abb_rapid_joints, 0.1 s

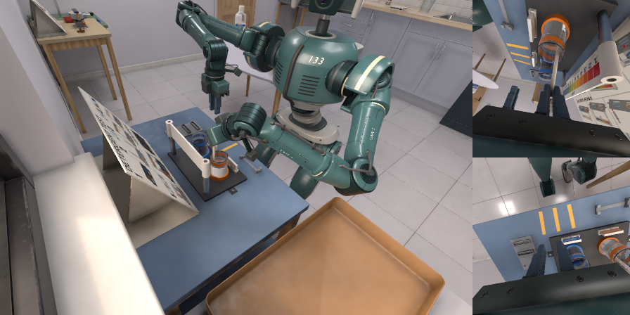R joints 114 51 -107 130 -77 83 -99, 336 -174 145, 0 0 -100, 9 100 0, 22. L joints 64 26 -52 94 95 -80 -36, 469 -10 170, -7 -71 -70, 100 -10 0, 7. Torso joints 382. Base. Camera 818 429 599, -53 -52 -67, -74 67 7
T_ROB_R: MoveAbsJ [114.4,50.8,-106.7,129.8,-76.5,82.6,-98.8], vmax, fine, tool0;
T_ROB_R: g_MoveTo 22.5;
T_ROB_L: MoveAbsJ [64.1,26.0,-51.7,94.3,94.6,-79.9,-36.5], vmax, fine, tool0;
T_ROB_L: g_MoveTo 6.8;
Set_torso [381.6];
Set_base [0.0,0.0,0.0];

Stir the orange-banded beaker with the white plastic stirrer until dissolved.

T_ROB_R: MoveAbsJ [114.4,50.7,-106.7,129.8,-76.5,82.6,-98.8], vmax, fine, tool0;
T_ROB_L: MoveAbsJ [62.6,27.5,-51.8,101.0,93.3,-78.6,-31.8], vmax, fine, tool0;
T_ROB_L: g_MoveTo 0.0;
Set_base [-0.2,0.1,0.0];
